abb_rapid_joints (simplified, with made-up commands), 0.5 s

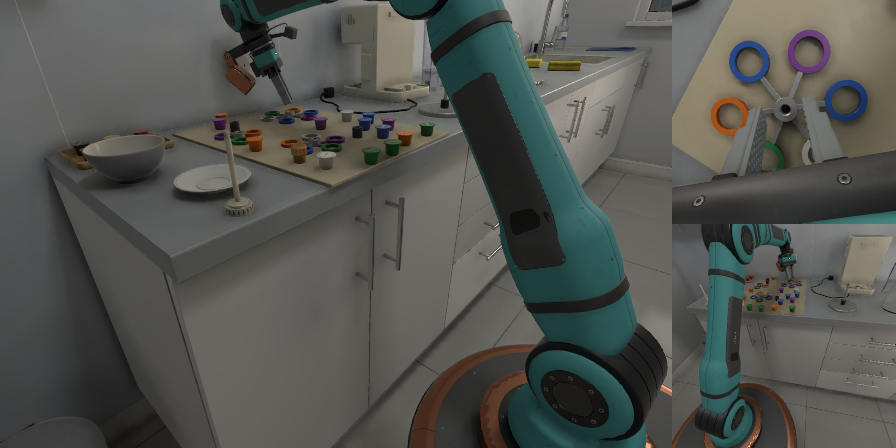R joints 11 28 70 -17 97 -51, 848 -227 907, -29 -24 -92, -64 77 0, 33. Camera 109 511 1085, 55 -69 -47, -79 -61 -3
MoveAbsJ [11.5,27.7,69.7,-17.3,96.6,-51.2], v10, fine, tool0;
g_MoveTo 33.2;

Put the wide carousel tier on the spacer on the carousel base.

MoveAbsJ [11.4,28.2,71.8,-17.2,94.2,-50.5], v50, fine, tool0;
